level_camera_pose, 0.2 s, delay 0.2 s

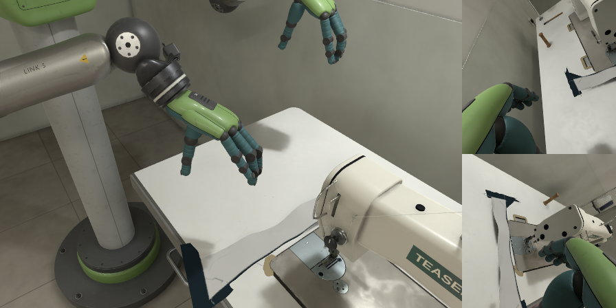R -18 357 399, 4 97 -23, 99 -7 -13, 95, tips 15 -8 124, 21 102 125, 4 102 125, -12 103 122, -28 101 104. L 160 272 679, 0 100 0, -80 0 60, 96, tips 15 12 123, 21 -106 124, 4 -106 125, -13 -107 122, -28 -104 102. Camera 1279, 0 63 78, 100 0 0
R495589350504597477599493487095t500500500i500500500m500500500r500500500l500500500 L540568420500600500420500560096t500500500i500500500m500500500r500500500l500500500

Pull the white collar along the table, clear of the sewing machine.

R506597354512593466599493515092t500502500i500497500m500498500r500498500l500500501 L546565424
